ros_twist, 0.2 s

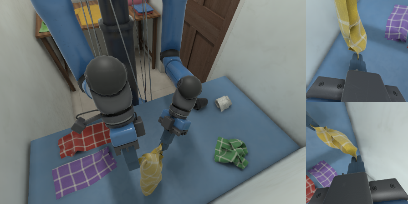R 581 -98 1054, 52 2 -85, 85 -3 52, 2. L 524 19 929, 43 -50 -75, -89 -37 -26, 2. Base. Camera 694 -95 1444, -57 22 -79, 33 94 2

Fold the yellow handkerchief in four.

right_twist: {linear: {x: 0.006, y: -0.001, z: -0.022}, angular: {x: -0.03, y: 0.03, z: 0.06}}
right_gripper: {position: 0.000}
left_twist: {linear: {x: 0.025, y: 0.079, z: 0.075}, angular: {x: 0.50, y: -0.05, z: -0.04}}
left_gripper: {position: 0.000}
cmd_vel: {linear: {x: 0.000, y: 0.000}, angular: {z: 0.00}}
